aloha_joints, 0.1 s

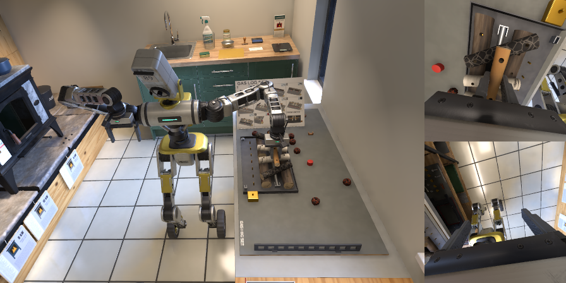R joints 147 43 -107 114 -44 97 -113, 303 -157 340, 0 0 -100, 0 -100 0, 110. L joints 78 121 -78 119 96 -89 -1, 204 514 128, -1 0 -100, 0 -100 0, 25. Torso joints 376. Base. Camera 1281 338 1037, -80 -9 -60, -5 99 -9
[1.357, 2.106, -1.355, 2.076, 1.680, -1.557, -0.021, 0.22, 2.572, 0.758, -1.865, 1.982, -0.759, 1.691, -1.977, 1.00, 0.376, 0.000, 0.000, 0.000]

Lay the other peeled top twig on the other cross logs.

[1.357, 2.105, -1.370, 2.069, 1.681, -1.541, -0.020, 0.00, 2.573, 0.758, -1.865, 1.982, -0.759, 1.691, -1.977, 1.00, 0.376, 0.000, 0.000, 0.000]
